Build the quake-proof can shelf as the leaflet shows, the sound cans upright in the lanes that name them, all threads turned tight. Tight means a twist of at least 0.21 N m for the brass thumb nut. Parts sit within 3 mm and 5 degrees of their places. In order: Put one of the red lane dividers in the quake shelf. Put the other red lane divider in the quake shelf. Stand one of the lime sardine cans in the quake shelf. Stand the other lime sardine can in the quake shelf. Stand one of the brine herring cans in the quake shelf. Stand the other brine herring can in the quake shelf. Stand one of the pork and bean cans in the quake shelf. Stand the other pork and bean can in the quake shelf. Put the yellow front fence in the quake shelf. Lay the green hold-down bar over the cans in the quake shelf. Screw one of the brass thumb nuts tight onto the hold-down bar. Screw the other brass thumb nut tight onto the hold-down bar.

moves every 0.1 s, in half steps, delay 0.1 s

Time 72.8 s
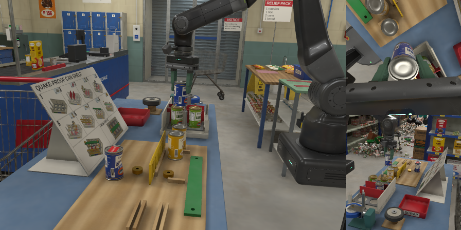C518 R512554503500600500418500557052e586447475

R545498612
R545504612
R545510612
R542518608
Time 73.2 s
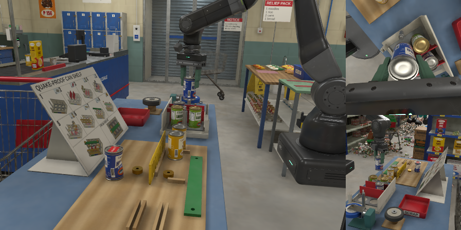C518 R522555528500600500418500557052e587448485

R538532595
R531544576
R519544544
R509538516
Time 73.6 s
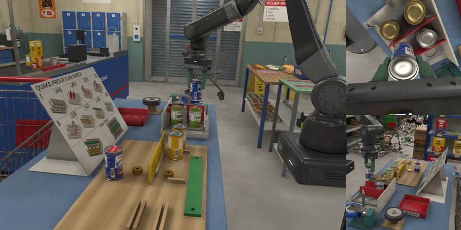C518 R529563548500600500418500557052e583453495

R502520501
R501504498
hold
hold
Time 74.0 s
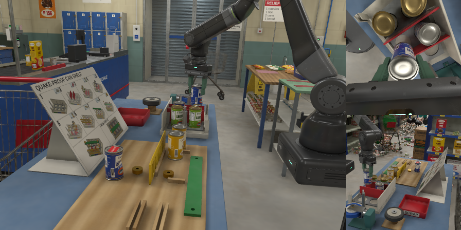C518 R529568549500600500418500557052e582454496

hold
hold
R501498496
R500498494
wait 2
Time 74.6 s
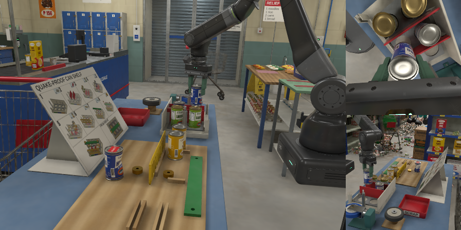C518 R529568548500600500418500557052e582454496

hold
R501514498
R502532499
R502548499
R503554497
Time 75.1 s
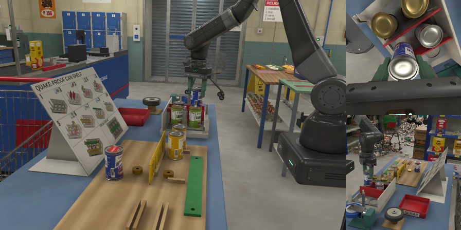C518 R529573549500600500418500557052e579456498

R503550497
R501540498
R501528498
R501520498
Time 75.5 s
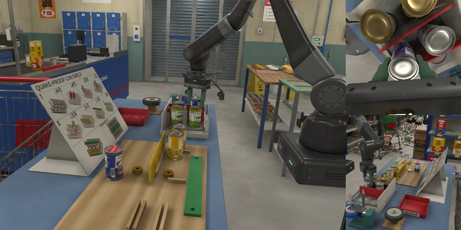C518 R529584548500600500418500557052e574460501

R503516497
R502514499
hold
R501500498
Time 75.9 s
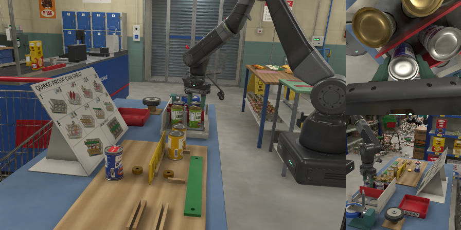C518 R529588548500600500418500557052e573461502

hold
hold
R501500498500500500510
R501500498500500500507
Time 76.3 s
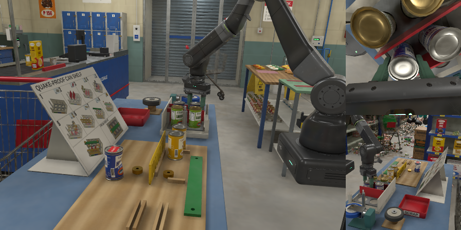C518 R529588548500600500418500557052e573461502

hold
R502498499
R502488499
R501470498
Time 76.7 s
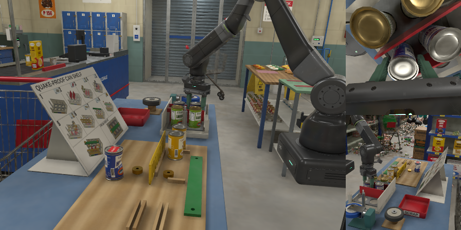C518 R529587548500600500418500557059e573461501

R501450496
R501436496
R498436478500500500516
R488446451
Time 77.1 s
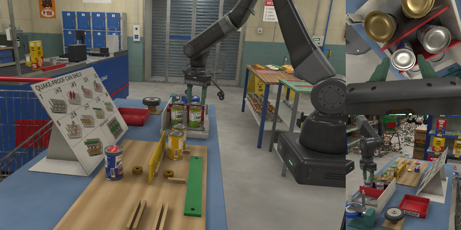C518 R529575547500600500418500557059e579456497

R479458421
R473470400
R469480388
R469490386
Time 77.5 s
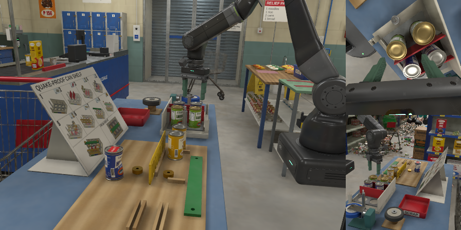C518 R523568526500600500418500557075e582451485

R469494386
R469498386
R469502386
R469508386
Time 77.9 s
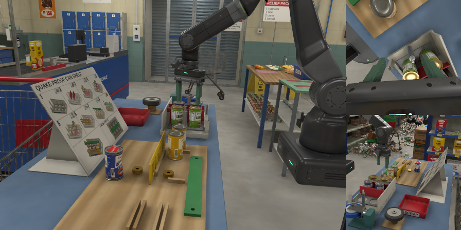C518 R515568501500600501418500557075e581450473

R471514394
R474522405
R482528430
R491532463
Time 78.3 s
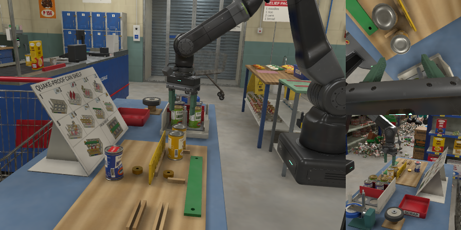C518 R510573481500600501418500557075e576452465

R497524488
R501510498
hold
hold
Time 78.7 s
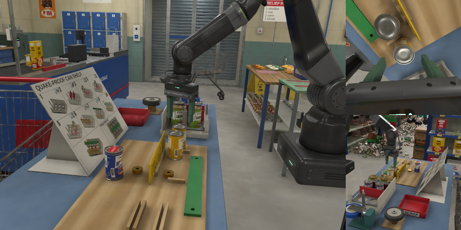C518 R509576479500600500418500557075e574453464

hold
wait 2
R501500504
hold
hold
